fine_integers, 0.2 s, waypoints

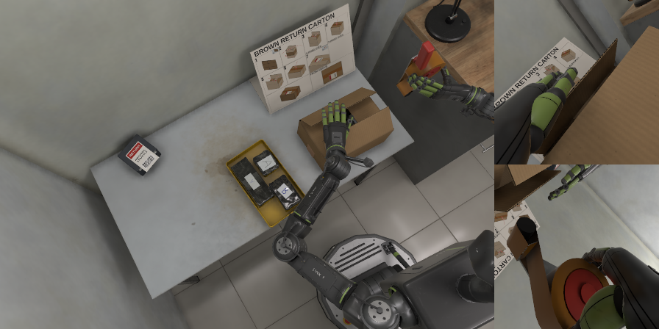R 608 -312 366, 100 3 8, -3 100 2, 96, tips 15 -6 124, 21 111 121, 5 111 122, -12 108 121, -28 107 101. L 606 -13 181, 35 -21 -92, -79 47 -40, 29, tips 56 -104 74, 27 -143 97, 4 -153 102, -18 -145 98, -40 -123 85. Base. Camera 259 424 1482, 28 -7 -96, -44 -90 -6
60758,-31213,36552,-107,14949,364,9600,1526,-584,12433,2126,11067,12053,462,11124,12236,-1218,10847,12101,-2800,10656,10081,60585,-1324,18130,-14292,25126,-5270,2911,5554,-10413,7419,2712,-14307,9713,416,-15342,10184,-1791,-14453,9773,-4005,-12294,8546,0,0,0

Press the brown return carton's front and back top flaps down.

60749,-31199,36569,-95,14947,380,8657,1276,2376,12628,2001,9561,12475,516,9984,12399,-1235,10118,12301,-2799,10666,10078,60588,-1313,18103,-14242,25144,-5307,2824,5564,-10466,7444,2643,-14331,9665,465,-15243,10244,-1783,-14451,9777,-4006,-12307,8528,-34,-72,-1
